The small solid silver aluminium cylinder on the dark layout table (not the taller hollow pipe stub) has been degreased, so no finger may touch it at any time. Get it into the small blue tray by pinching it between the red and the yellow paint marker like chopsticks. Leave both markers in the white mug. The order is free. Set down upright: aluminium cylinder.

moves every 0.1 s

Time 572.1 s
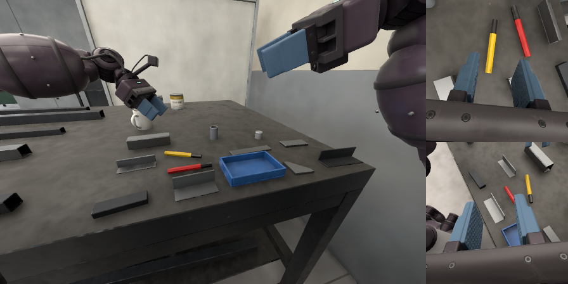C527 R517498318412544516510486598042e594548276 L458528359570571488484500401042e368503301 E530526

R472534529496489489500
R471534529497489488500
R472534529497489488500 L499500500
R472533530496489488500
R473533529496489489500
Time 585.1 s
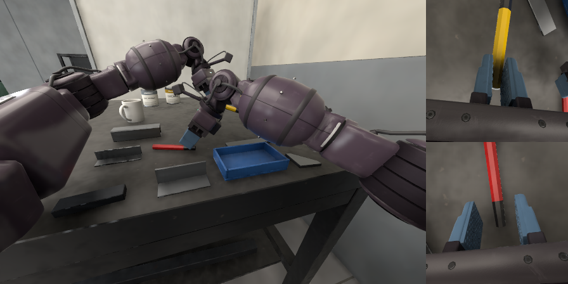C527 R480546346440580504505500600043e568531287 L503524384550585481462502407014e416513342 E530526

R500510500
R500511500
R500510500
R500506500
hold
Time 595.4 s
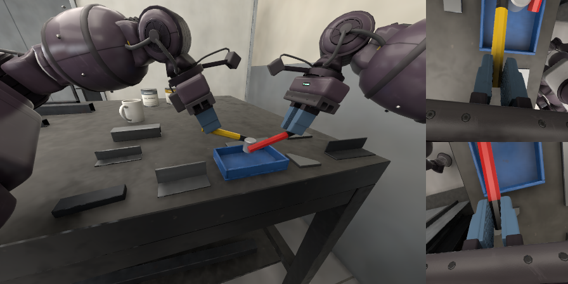C527 R544531328466594492482501598013e607520266 L498528328542590509519501402014e395504330 E530526

R500508502 L501508498
R500511502 L501511498
R500514502 L501514498
R501514502 L501514499498502500500
R501512502 L501512499
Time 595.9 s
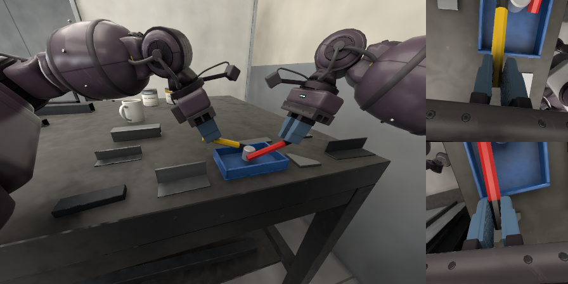C527 R544537328466594492482502598013e607523266 L499534328542590509519501402014e394506330 E530526

R501509502 L501509499
R500505501 L500505498
R500503501 L500503498
hold
hold
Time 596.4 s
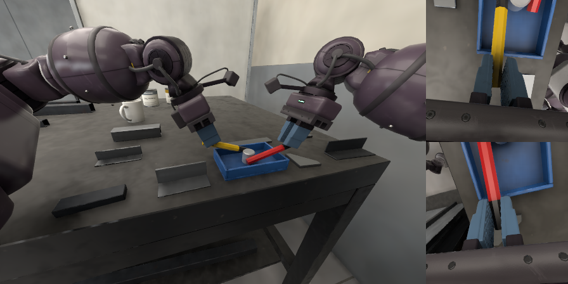C527 R544539328465594492482501598013e608525266 L498536328542590509519501402014e394506329 E530526

hold
R500500502501502500500
hold
R500500500 L501500501
R501500498 L501500503
R502500495 L500500505
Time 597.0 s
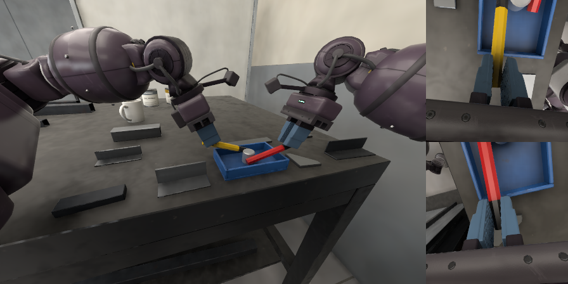C527 R544539328465594493482501598013e608525265 L498536329542590508518500402014e394506329 E530526

R502498493 L499498507
R503491494 L498491507
R503483496 L496483505
R503478499 L493477504501501501500
R500478501500501501500 L489475507501502502500
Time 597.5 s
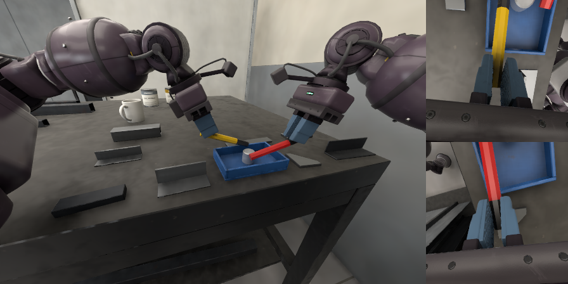C527 R545534326465594494483500599013e610522264 L497530331542591507517500401014e393506329 E530526

R494482505500503503500 L481476516501504505500
R487489508501505504500 L472479525502506508500
R482494511501507505500 L465480532503508510500
R479495511501508505500 L463481535503508511500e493495491
R478496512501508506500 L461482537503509511500
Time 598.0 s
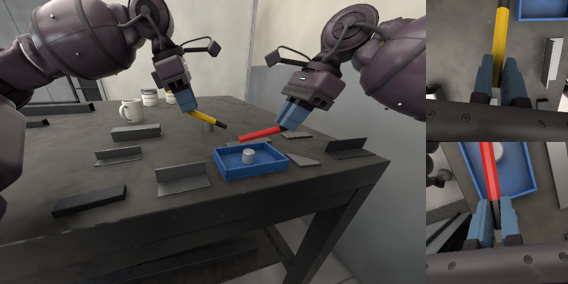C527 R540528329459591498491499600013e606520267 L484520342532595507507505400014e389504325 E530526

R477497512501508506500 L460482537503509512500
R477498512501508506500 L459484538503510512500
R477497512501508506500e491498506 L459484539504510513500
R478496512502508506500 L459484539504510513500
R478496512502508506500 L460484539504509512500
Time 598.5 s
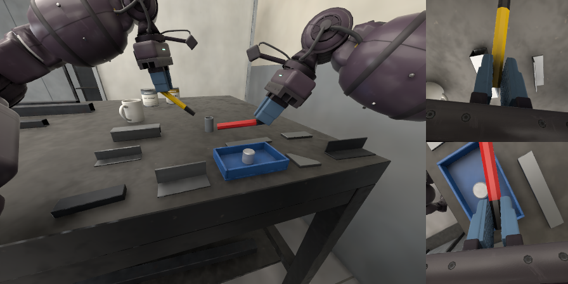C527 R527526336450586507508496600013e601520271 L462510363511599509486510401014e388503324 E530526

R479497511501508506500 L462487537503508512500
R481497511501508506500 L465489535503508511500
R483497510501507505500e496501502 L469489531503508510500e504491500
R484497508501505504500e492501505 L472490527503507509500e502486496
R486497507501505504500 L472490526503506509500e502484494
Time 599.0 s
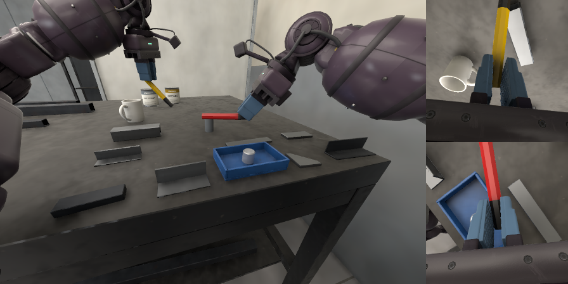C527 R518524341444581515520496598013e596520274 L444504380495599512471511405014e390500325 E530526

R484497508501506504500 L470490529503507509500e503487496
R482498510501507505500 L467490533504508510500e506491501
R479497513501507506500 L462489538504509512500e508494503
R477496513501508506500 L460490540504510513500e510494504
R477496512501509506500 L460490540504510513500
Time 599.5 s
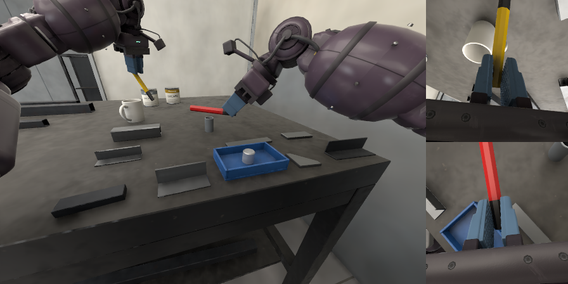C527 R508523347439576523532497595013e591521277 L427499397480596519456509411014e393495325 E530526

R478497512501509506500 L460490540504510512500
R479496512501508506500 L460491540504510512500
R478496512501508506500 L460492540504510513500
R480496512501508506500 L463494538504509512500
R482497510501507505500 L469499532504508511500
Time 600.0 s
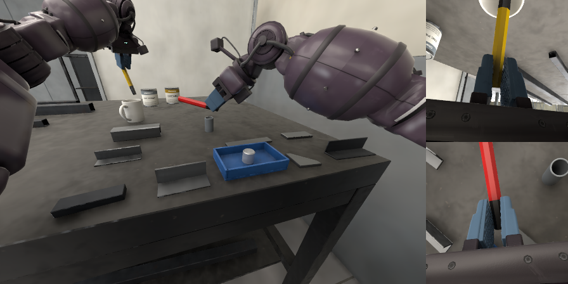C527 R497521353436569534546500589013e584521281 L406495417465589529440503420014e401493329 E530526

R488498508501505503500 L478504523503506508500
R493499504501502502500 L489508512502503505500
R498499501 L497508505
R500500500
hold
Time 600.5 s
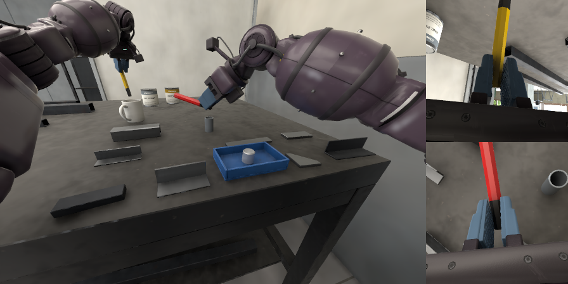C527 R493520355435566537550500587013e581521282 L400498423460585533436500423014e403494330 E530526

hold
hold
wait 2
R501501500 L501501500
L501501500
hold
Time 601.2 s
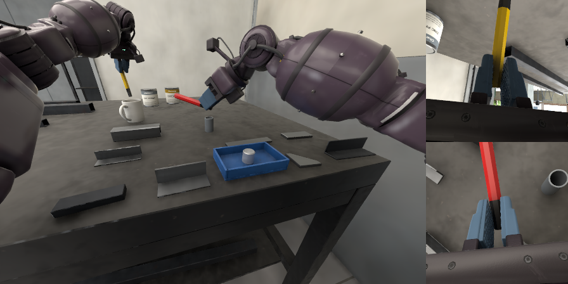C527 R493521355435566537550500587013e582521282 L400498423460585534436500423014e403494331 E530526

hold
hold
R500500500 L501505499
L501513498
L503523496
L504531495
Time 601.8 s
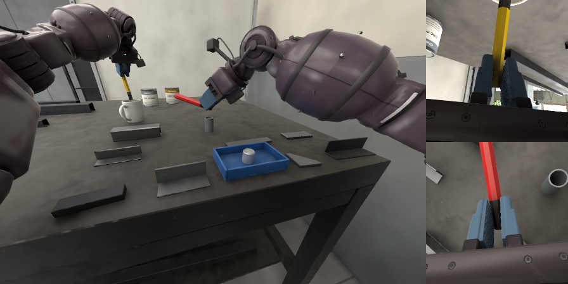C527 R494521355435566537550500587013e582521282 L401502423460585534436500423014e399496330 E530526

L506536494
L506537493500500500500
L506533494
L505527495
L504518497
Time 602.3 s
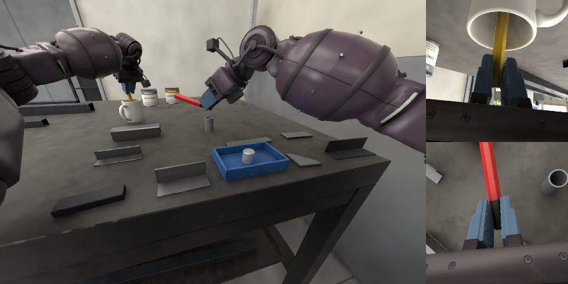C527 R493521355435566537550500587013e582521282 L404520419460585534436500423014e391502326 E530526

L502511498500500500520
hold
hold
L501500500
hold
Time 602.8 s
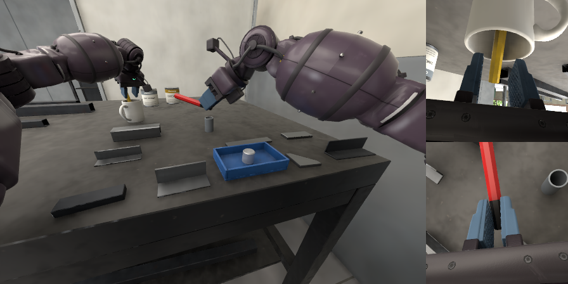C527 R493521355435566537550500587013e582521282 L405523419460585534436500423034e390503326 E530526

hold
hold
hold
L501494499500500500508
L502486499e504493499
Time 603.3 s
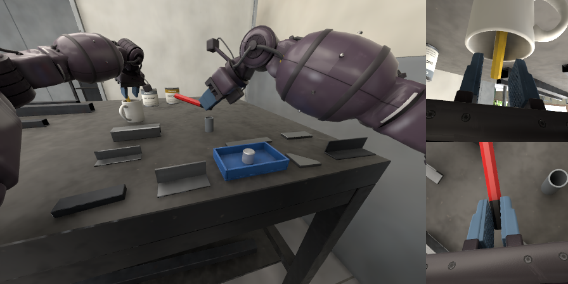C527 R494521355435566537550500587013e582521282 L405522419460585534436500423034e390503326 E530526

L503475497
L505468495
L508469493498500498500
L513475491496500495500
L518484486494499491500
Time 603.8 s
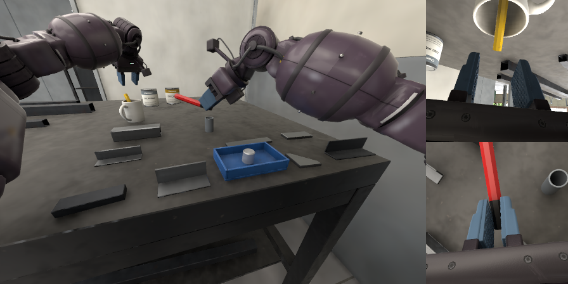C527 R494521356435566537550500587013e582521282 L408509416463587532436500423042e394498327 E530526

L522491482492498488500
L525497480490498486500
L527500480489498485500
L527501479489498485500
L526501479489498485500
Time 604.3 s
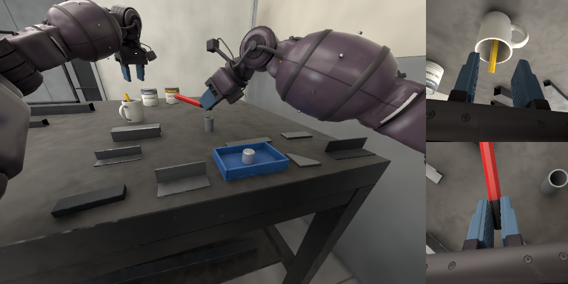C527 R494521355435566537550500587013e582521282 L421507406484598515439503421042e396497327 E530526

R500499500 L526501479489498485500
L526503479489498485500
L526504480489498485500
L526504480489498485500e496502497
L527504479489498484500e494501496
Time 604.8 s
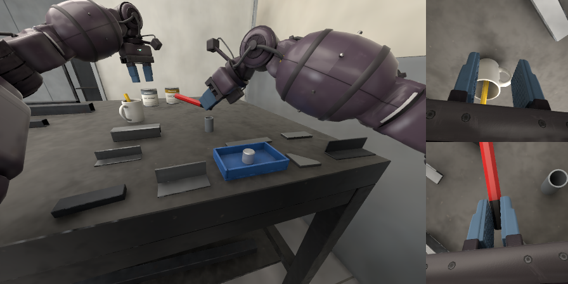C527 R494521356435566537550500587013e582521282 L435508395510599496442503419042e395498327 E530526

L527504479490498484500
L526506479489498485500
R500501501500501500500 L526507480489498485500
L527508480489498484500
R500499500 L526507480489498484500
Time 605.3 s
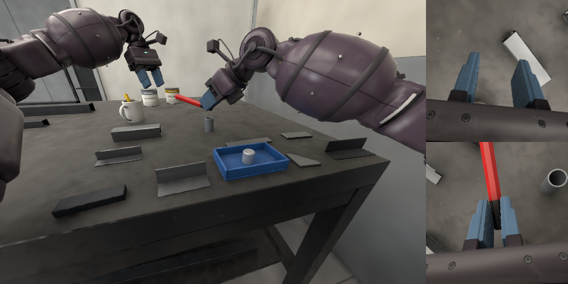C527 R494521356435566538551500586013e582521282 L449511385536591479445503416042e391500325 E530526

L526508480489498484500
L526509480489497485500
R500500500500500501500 L526510481489497485500
L524510482490498486500
L518508486493499489500
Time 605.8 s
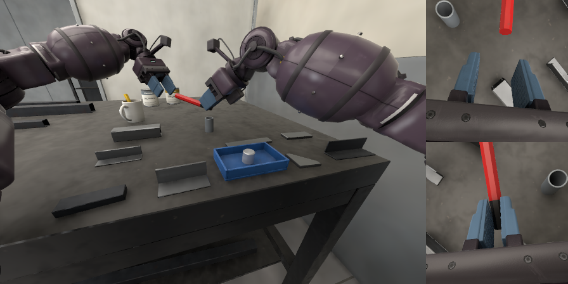C527 R494521356435566538551500586013e582521282 L462515375559573465449500414042e386504323 E530526

L512505490495499492500
L506502495497499495500
hold
hold
hold
L503502498
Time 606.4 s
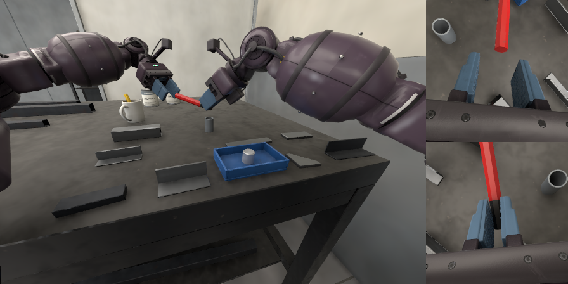C527 R494521356435566538551500586013e582521282 L465516372564567463450500414042e385504322 E530526

L508503495500499500500
L514504492
L518504490500499500500
L520504489
L519504489
